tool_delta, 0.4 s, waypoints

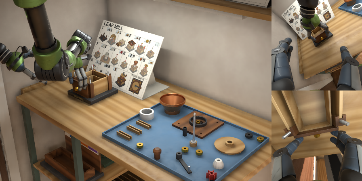R -288 795 1720, 0 100 0, 63 0 -78, 74, tips 0 -46 145, 12 45 147, -12 45 147. L -416 669 1621, 68 46 57, 29 54 -79, 126, tips 0 75 145, 12 -74 147, -12 -74 147. Base. Camera 880, -1 44 90, 100 3 0

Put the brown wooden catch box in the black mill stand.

R498501483500500500502t500497500i500502500m500502500 L500500500i500500500m500500500 B500500500
